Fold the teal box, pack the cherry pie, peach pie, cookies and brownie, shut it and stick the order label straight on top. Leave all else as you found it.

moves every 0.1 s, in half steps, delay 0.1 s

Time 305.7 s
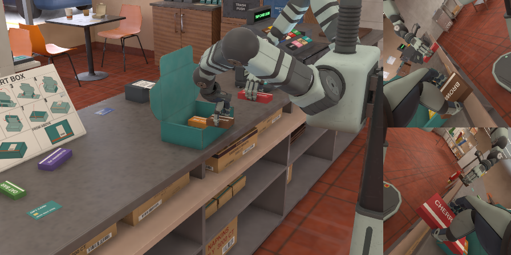C523 R562640663500600499449499414050t514509605i518572606m504572605r490571602e608539667 L524640598500600500449500414050t513492605i517429605m503430605r489430602e528559517

hold
hold
hold
hold
hold
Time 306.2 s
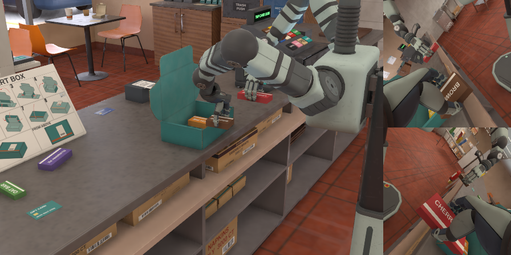C523 R561640662500600500449500414050t514509605i518572606m504572605r490571602e609539668 L523640597500600500450501414050t513492605i517430605m503430605r489430602e529559518

hold
hold
hold
R459504504 L477504538
R415510512 L454508578
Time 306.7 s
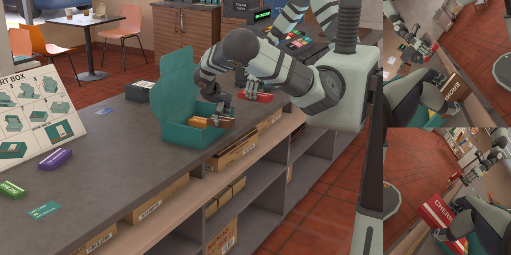C523 R561640663500600500449500414050t514509605i518572606m504572605r490571602e609539668 L523640598500600500450500414050t513492605i517430605m503430605r489430602e529559518

R393516518500498500500 L442514601
R389516520t499518497m500495500 L441514603500498500500
R393514516 L443512598
R398510511 L448508593
R400510510 L448508591
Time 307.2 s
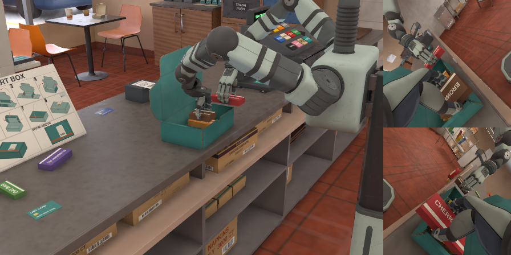C523 R532644667501600500450500413050t513510605i518572606m504572606r490571602e595552673 L507644624501600500450500413050t513492605i517430605m503430605r489430602e521562543

R402514511501498503500 L449514589
R422536510 L459538572
R446556510 L473562549
R474566504 L487574521
R494564498502500501500 L498570504
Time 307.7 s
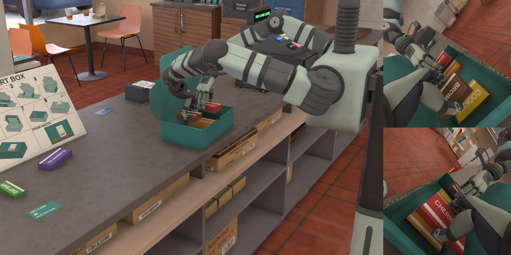C523 R512654670500600500451500413050t513510604i518572606m504572606r490572602e583573677 L497655643501600500450500413050t513492605i517430605m503430605r489430602e519575565

R504550495 L502554494
R506534496t500513499i500493500m500496500r500498500 L504538495t500487499i500508500m500504500
R503518499t500504500i500498500m500499500r500499500 L503520499500498500500t500495500i500503500m500502500r500501500
Rt500499500i500501500m500501500r500501500 Lt500501500i500499500m500499500r500499500
hold
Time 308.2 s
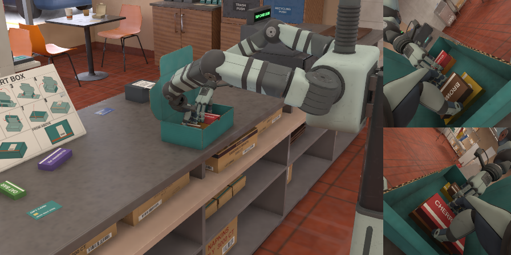C523 R511664669500600500451500413051t513508605i518572606m504572606r489572602e580582677 L496666642500600500451500413051t513493605i517429606m503429606r489430602e517584569

Ri500501500m500501500r500501500 Li500499500m500499500r500499500
R505496498t500499500i500501500m500501500r500501500 Lt500501500i500499500m500499500r500498500
Rt500498500i500503500m500503500r500503500 Lt500503500i500497500m500497500r500496500
Rt500491500i500507500m500506500r500506500 Lt500507500i500494500m500494500r500493500
Rt500493500i500506500 Lt500505500
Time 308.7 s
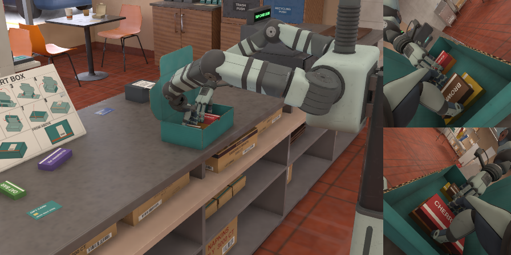C523 R511664669500600500451500413056t513506605i518575606m504575606r489574602e580582677 L496666643500600500451500413057t513496605i517426605m503427605r489426602e517584569

Ri500503500m500502500r500503500
Rt500499500i500499500
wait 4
R502498496
hold
hold
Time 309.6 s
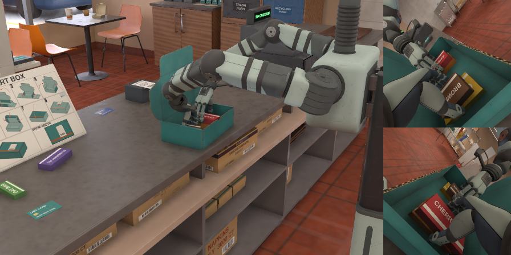C523 R511664669500600500451500413066t513500605i518579606m503578606r489578602e580582677 L496666643500600500451500413065t513500605i517422606m503422605r489422602e517584569

R503498497
hold
R503490497 L503492497
R503456499 L503454497
R503418497499502502500 L504416495
R510402496498512504500 L510406481e506448470
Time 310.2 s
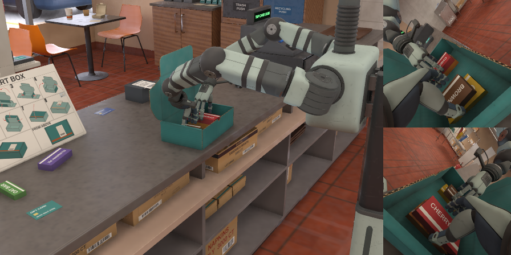C523 R511658669500600500451500413066t513500605i518579606m503578606r489578602e580579677 L496660643501600500451500413065t513500605i517422606m503422605r489422602e517581568

R517406492495524507500 L520422458t500499500i500501500m500501500r500502500
R522414490493538510500 L531444433i501500500m501500500
R524420489493548512500t500501500 L532462418t500493500i500503500m500502499r500505500
R527422488495552513500t500503500 L519478434t500498500i500502500m500503500r500502500
R529424488495552513500t500508500i500497500m500498499r500497500 L502486464t500496500i500504500m500505500r500505500
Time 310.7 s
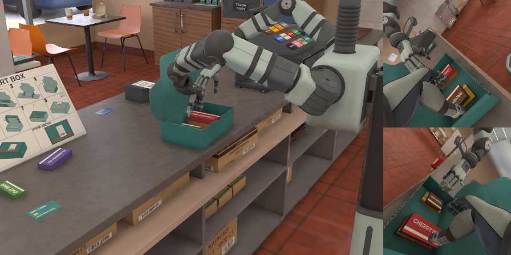C523 R515635667491600497427492432065t513500605i518579606m503578606r489578602e592556674 L502644628500600500451500413061t513497605i518423605m503423605r489425602e519567552

R527424492493550512500t500502500i500498500 L489490485t500496500i500504500m500505500r500504500
R524428495493550512500t499502500i500497500m500496500r500496500 L486492492i500504500m500505500r500505500
R512436498493542512500t499501500i500497500m500496500r500497500 L486492492t500496500i500504500m500505500r500504500
R499448502496534509500t500503500i500497500m500495501r500496500 L487492490t500496500i500504500m500504500
R491454505497530507500t500504500i500497500m500496500r500496500 L486490487t500499500i500501500m500501500
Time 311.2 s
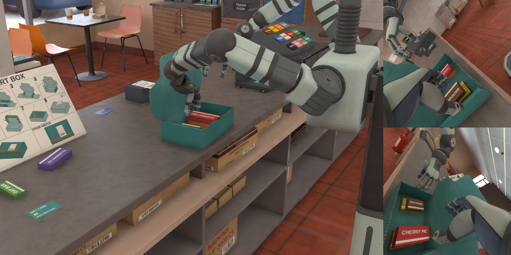C523 R520617666479598497407479469057t512505605i518575606m504574605r489574602e608538665 L499642624500600500451500413050t513492605i518429605m503431605r489431602e520565548

R491454507497530507500i500497500m500495500r500495500 L485492489t500493500i500504500m500502500
R491454507494530508500t500504500i500496500r500496500 L492494492t500498500i500502500m500501500
R492454508494532508500 Lt500495500i500503500m500502500
R492454509496532509500i500496500 Lt500501500i500501500m499500500
R492458508497528507500t500504500i500498500m500498500 Lm500499500
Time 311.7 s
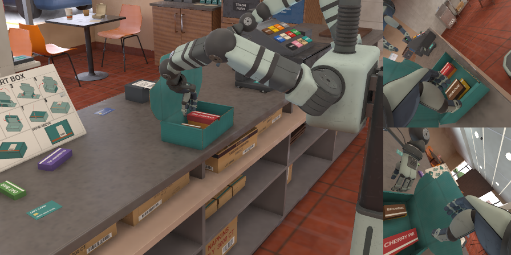C523 R517606668472596500404472497047t513510605i518570606m504568605r489569602e614532658 L496641623501600500451500413042t513487605i518433605m503433605r489431602e520565547

R496472505498518504500t500500499i500499500m500499500 Li500499500m500499500
Rt500502500i500498500m500499500
Rt500499500i500499500
hold
Rm500501500
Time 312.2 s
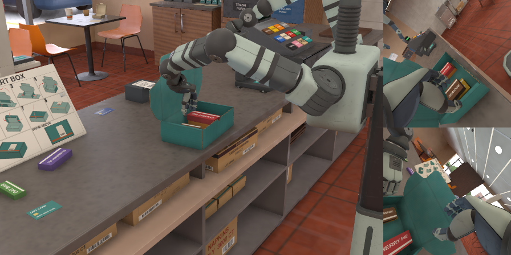C523 R515601669470595503405469508043t513512605i517567606m504567605r489568602e615531653 L496641623501600500451500413044t513488605i518432605m503432605r489431602e520565548

hold
L503498499t500501500
hold
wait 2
Re504506528
R504500500e513512556
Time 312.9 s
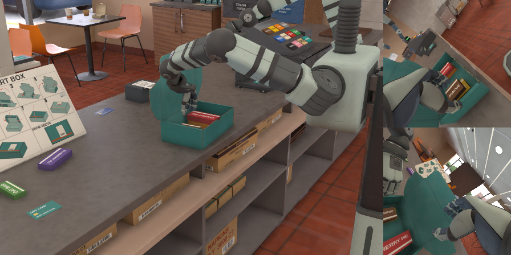C523 R515601669470595503405469508044t513511605i517567606m504568605r489568602e615531653 L496641623501600500451500413044t513489605i518432605m503432605r489431602e520565548

Re515520572
R504500502e514526575
Re508532573
Re505536570
Re502540566
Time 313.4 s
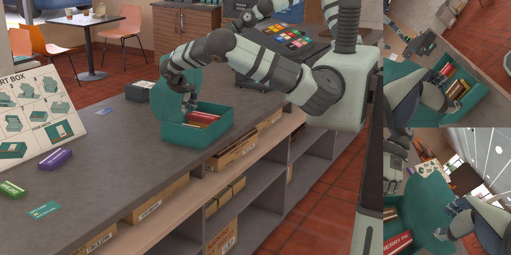C523 R515601669469595502405469508044t513511605i517567606m504568605r489568602e620535669 L496641623501600500451500413044t513489605i518432605m503432605r489431602e520565548

Re498544562
Re495546559
Re490548554
Re488552549
Re486554544
